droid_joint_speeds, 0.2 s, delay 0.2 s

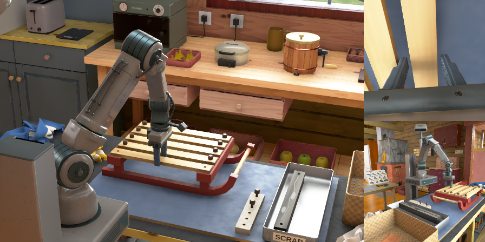R joints 33 38 29 112 -30 37 -76, 523 -84 123, 0 0 -100, -100 -2 0, 52. Torso joints 595. Base. Camera -1158 -787 1117, 85 32 -42, 35 -94 1

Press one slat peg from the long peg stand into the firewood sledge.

[0.37, -0.15, 0.25, -0.06, 0.07, 0.27, -0.23, 0.52, -0.001, 0.000, 0.000, 0.00]
